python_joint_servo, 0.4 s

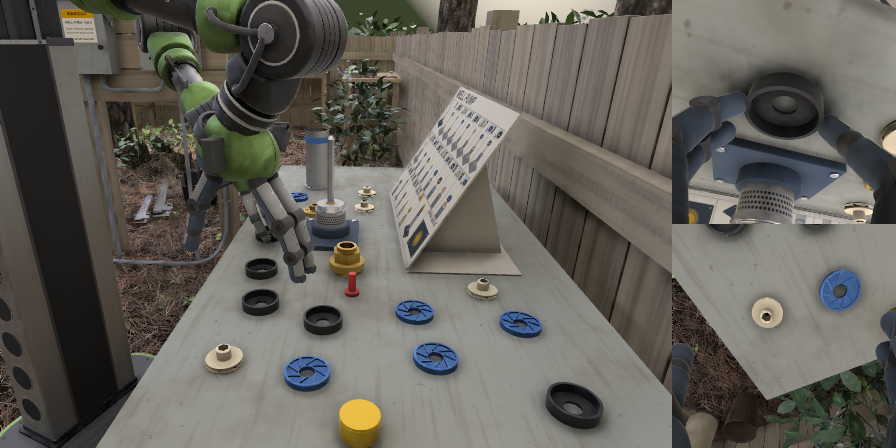R joints 0 39 37 0 -116 0, 600 -221 145, 0 0 -100, 100 0 0, 126, tips 0 -75 146, 12 74 147, -12 74 147. L joints -34 2 69 -30 -99 -12, 421 108 22, 35 13 -93, -53 85 -8, 53, tips 0 32 145, 12 -33 148, -12 -42 147. Torso joints 816. Base. Camera 887 -604 365, -39 84 -37, 91 42 1
right.servo_j([0.000, 0.683, 0.638, 0.000, -2.019, 0.000])
right.gripper.move(0.126)
right.move_thumb(0.000, -0.075, 0.146)
right.move_index(0.012, 0.074, 0.147)
right.move_middle(-0.012, 0.074, 0.147)
left.servo_j([-0.596, 0.032, 1.202, -0.521, -1.720, -0.214])
left.gripper.move(0.053)
left.move_thumb(0.000, 0.032, 0.145)
left.move_index(0.012, -0.033, 0.148)
left.move_middle(-0.012, -0.042, 0.147)
torso.move(0.816)
base.move(0.000, 0.000, 0.000)

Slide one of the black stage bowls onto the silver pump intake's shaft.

right.servo_j([0.000, 0.680, 0.643, 0.000, -2.021, 0.000])
left.servo_j([-0.648, -0.071, 1.499, -0.558, -1.873, -0.344])
left.gripper.move(0.038)
left.move_thumb(0.000, 0.029, 0.145)
left.move_index(0.012, -0.027, 0.147)
